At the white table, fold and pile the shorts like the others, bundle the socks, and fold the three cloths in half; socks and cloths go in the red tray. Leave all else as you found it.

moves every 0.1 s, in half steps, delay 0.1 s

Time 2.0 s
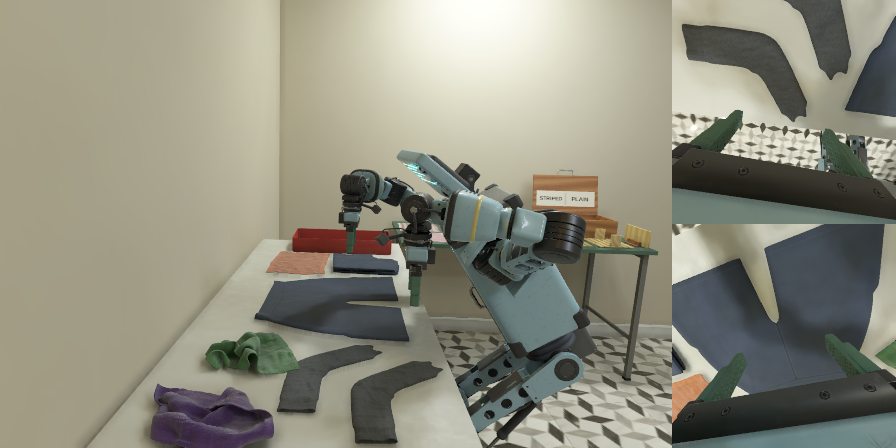C510 R513596656499600500489499401110e553554721 L548595533501600500512500599110e619551508

hold
B500501499
B501505497
B502510495
B502515493
B503519490
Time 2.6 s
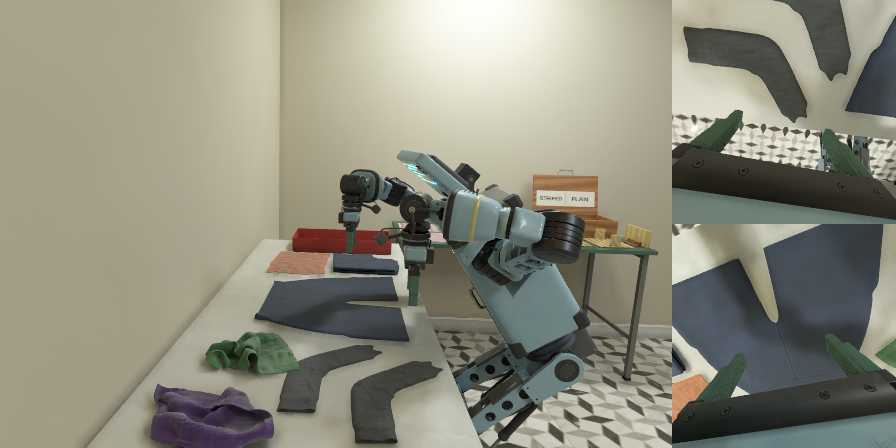C510 R512595656499600499488499401110e553554720 L547595532501600500513500599110e618551506

B504523488
B504527486
B505530484
B506533483
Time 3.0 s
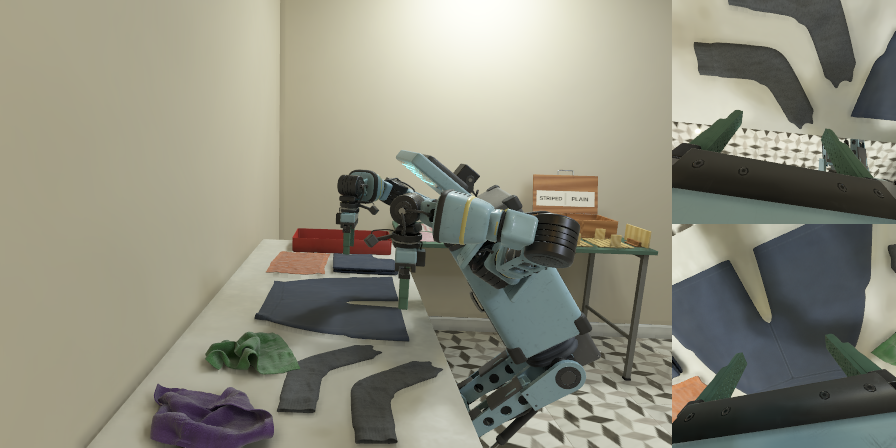C510 R510596650499600499485499401110e553554713 L540595526501600500516500599110e610551497

B506535482
B506535481
B506536480
B506537480
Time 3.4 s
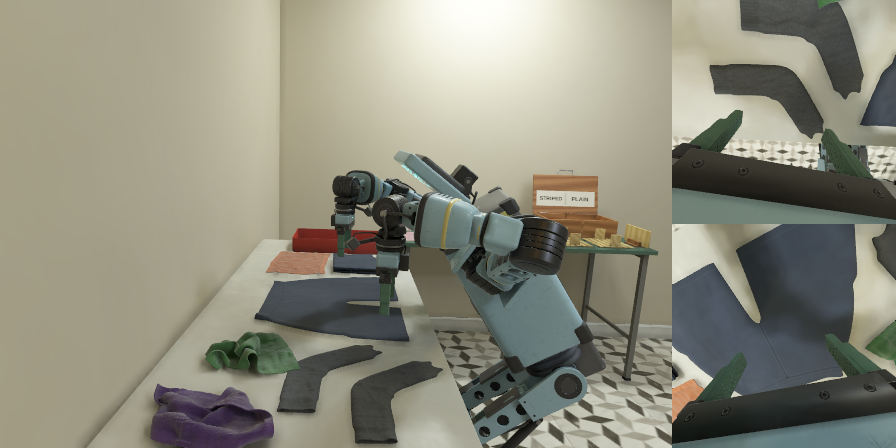C510 R506596643499600500479499402110e552554704 L529595517501600500521500598110e598551485

B506536481
B506535482
B505533483
B505531484
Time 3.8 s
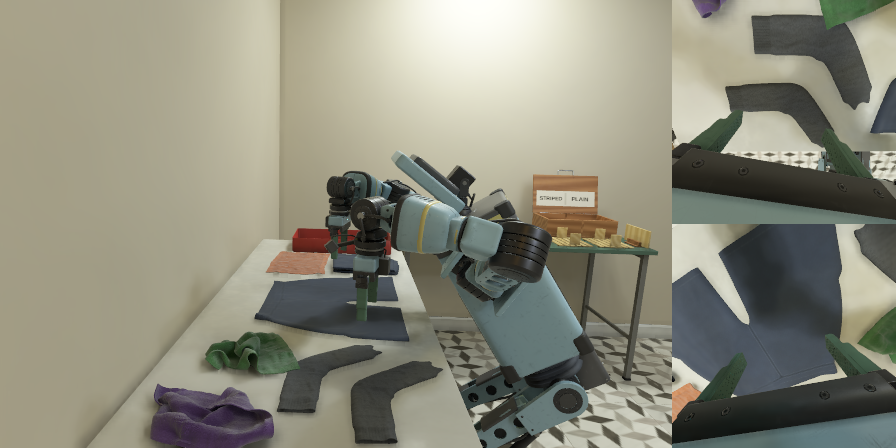C510 R502596635499600500474499404110e551554693 L517595508501600500527500596110e584551472

B505527485
B504523487
B503520489
B502516492
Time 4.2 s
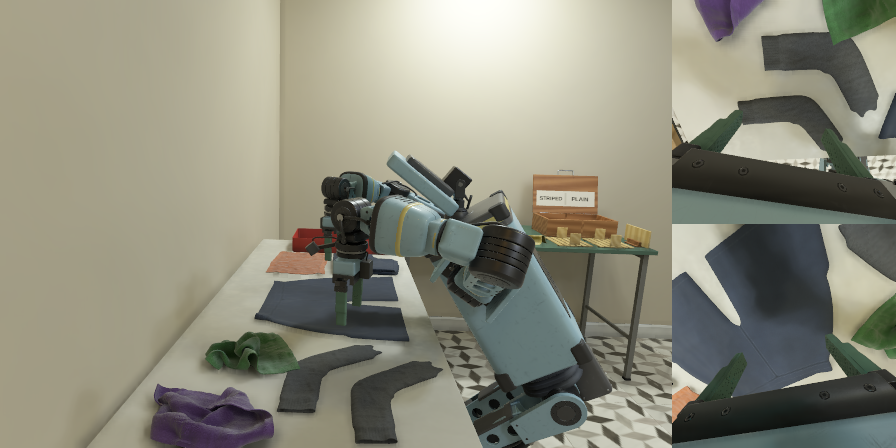C510 R498596630499600500469500405110e550554685 L508595502501600500532500595110e573551463

B502511494
B501506497
hold
hold
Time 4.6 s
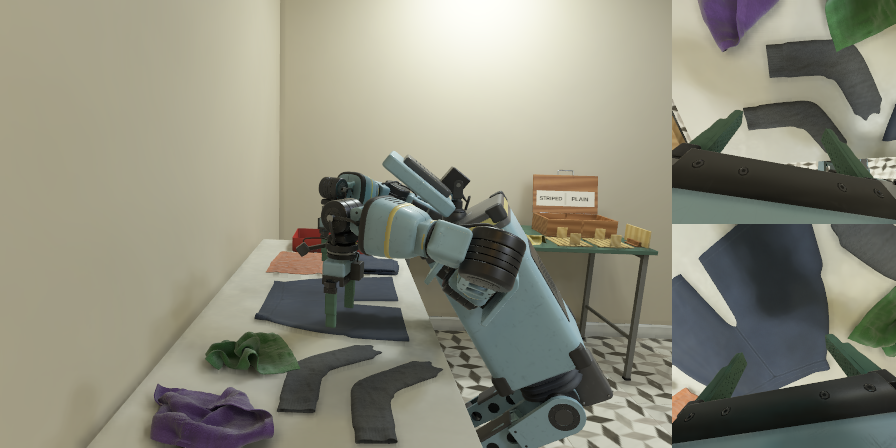C510 R496596627499600500467500405110e550554682 L504595499501600500533500594110e568551459

hold
hold
hold
R516514487500498500500
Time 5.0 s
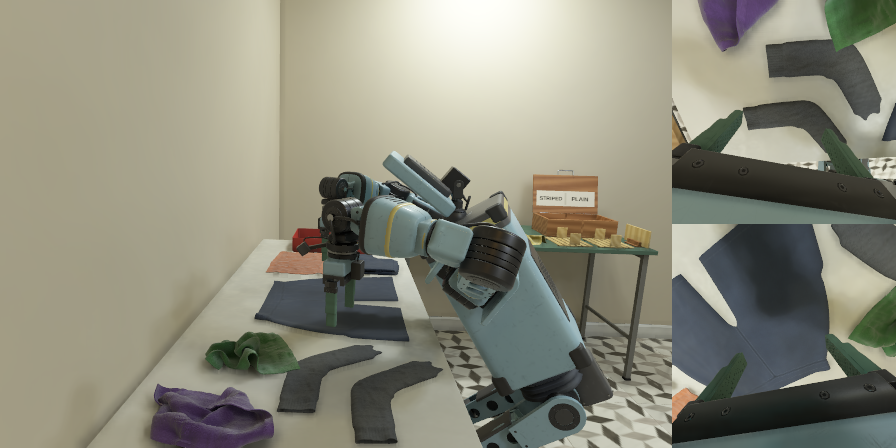C510 R496595627499600500467499405110e550554682 L504595499501600500533500594110e568551459

R532526475500496500488
R541534466500494500500
R543538462500494500480
R549542459500492500500
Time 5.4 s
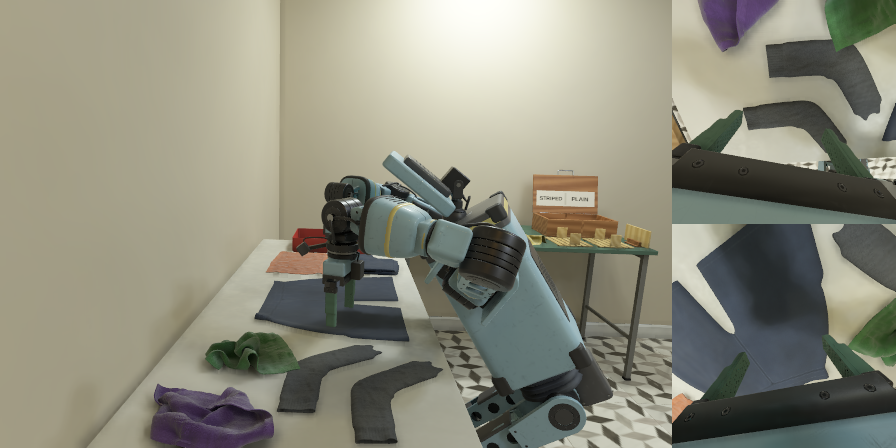C510 R502600623499600500470500405098e550555683 L504595499501600500533500594110e568551459

R555546454499492498491
R558550450499492498500e492508488
R561552448500490500490
R563552447500490500500
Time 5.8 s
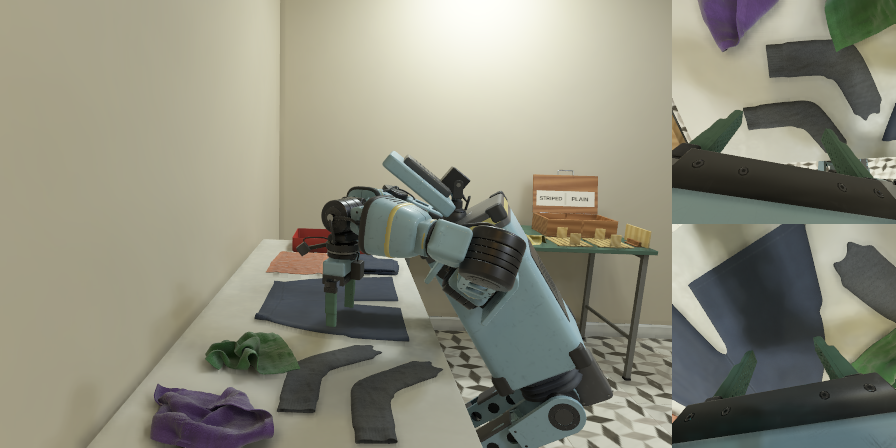C510 R513610613499600500476500403080e548557682 L504595499501600500533500594110e568551459

R563554447499490498492
R558550452499492498500
R557548453500492500488
R551544456500492500500
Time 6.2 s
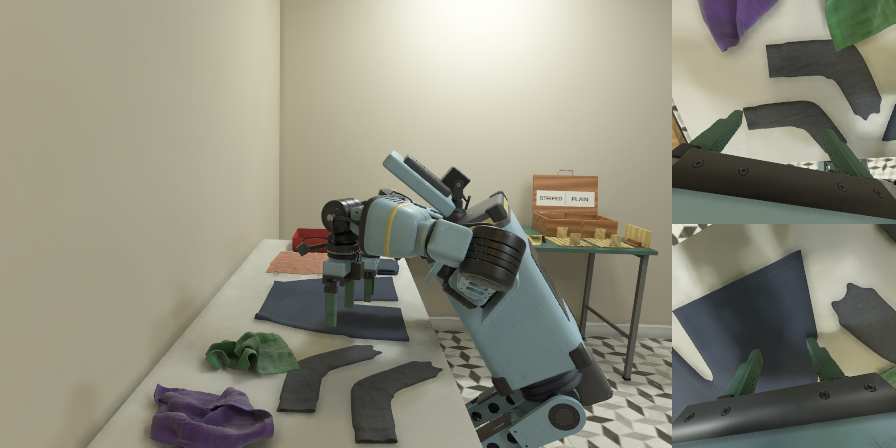C510 R527622602500600500483500402062e545561676 L504595499501600500533500594110e568551459

R545538461500494500500e490506467
R541534466500494500500
R535528471499494498500
R521518485
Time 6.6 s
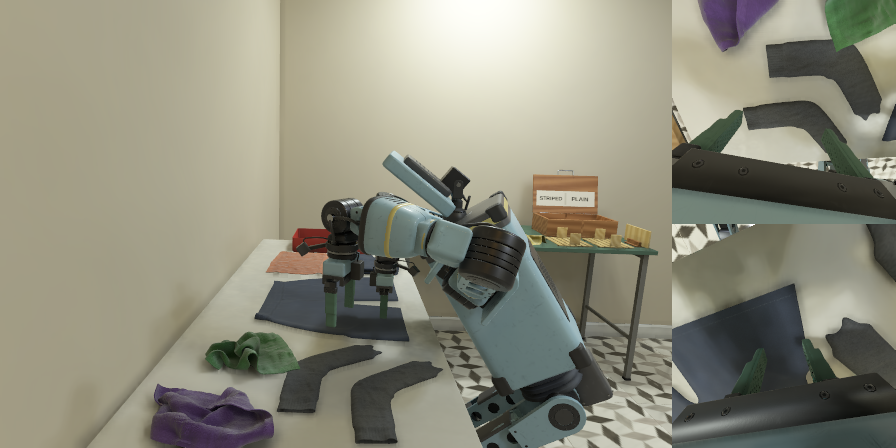C510 R537631593499600500488500401050e542563668 L504595499501600500533500594110e568551459

R506506495500500500500
hold
hold
hold
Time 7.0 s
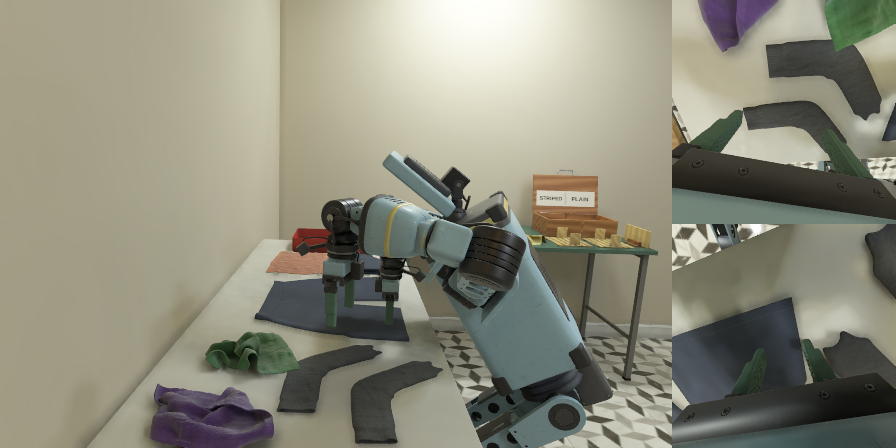C510 R540633590500600500489500401050e542564666 L504595499501600500533500594110e568551459

L498502501
L494504501501500502500
L485508501503498505500
L479514502504498507500
L471518504503498510500e486520494
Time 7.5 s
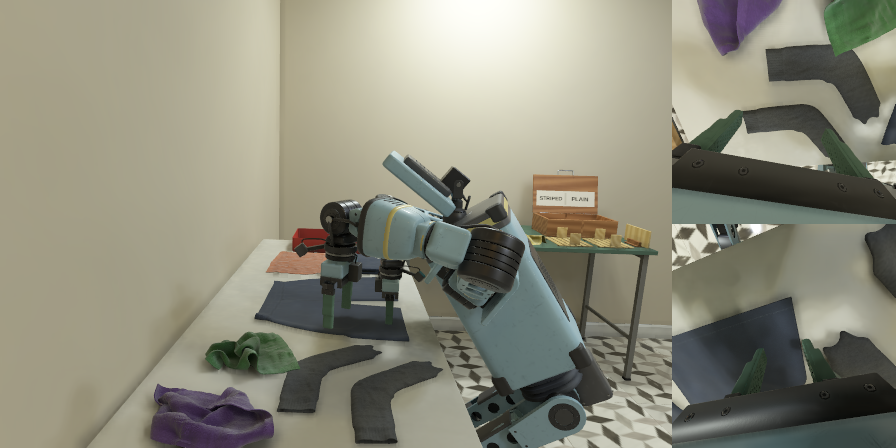C510 R540633590500600500489500401050e542564666 L502596500498600501533500595110e567552459

L462522506504496512500e483524493
L455528509506496515500e480530492
L451530509506496517500e480532492
L445532515509496518500e476538492
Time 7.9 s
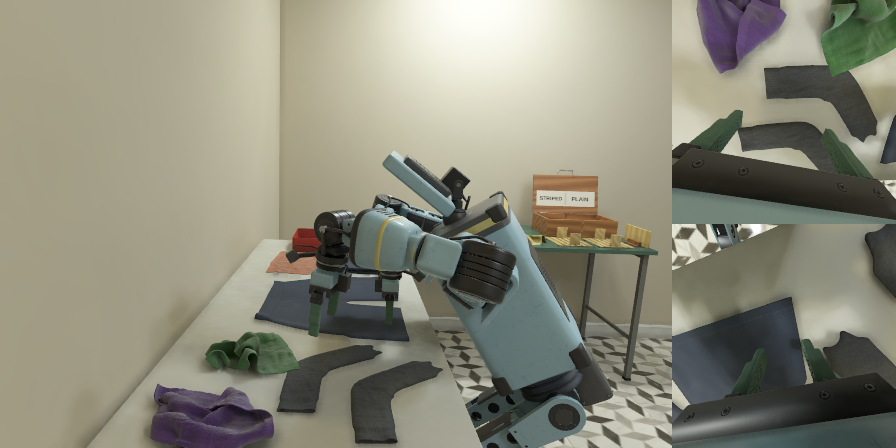C510 R540633590500600500489500401050e542564666 L493602501488599504530499595110e564557457

L438536519511496521500e472542494
L431538524512496523500e469546496
L428538530513498525500e467550497
L425540538514498527500e465558498
